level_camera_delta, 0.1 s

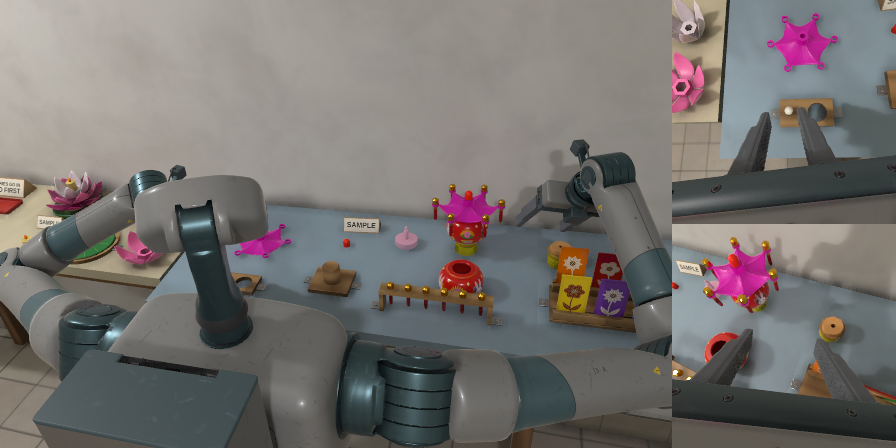R 384 738 1053, -17 78 60, 98 22 0, 88. L -383 783 1120, 11 86 50, 99 -3 -17, 38. Base. Camera 928, -5 56 83, 100 8 0

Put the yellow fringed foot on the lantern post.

R545537532484513488500 L507554508489499504500 B500500500
